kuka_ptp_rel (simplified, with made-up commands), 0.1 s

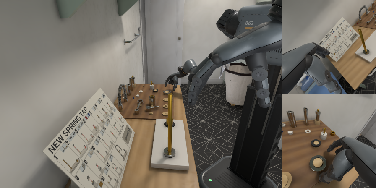R joints -58 9 13 123 -14 -43 100, 187 -531 58, 40 0 -91, -5 -100 -2, 48, tips 17 2 124, 27 90 125, 6 44 75, -13 40 67. L joints 67 49 -31 73 86 -83 -25, 699 213 421, 1 0 -100, -57 82 0, 96, tips 17 13 122, 29 -106 123, 6 -107 125, -18 -107 121. Torso joints 778. Base. Camera 983 374 570, -46 -78 -42, -85 53 -6

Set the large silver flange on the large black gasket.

R: PTP_REL {A1 1.46, A2 1.30, A3 -0.90, A4 -2.09, A5 -1.24, A6 0.00, A7 2.13}
R: GRIP(47.3)
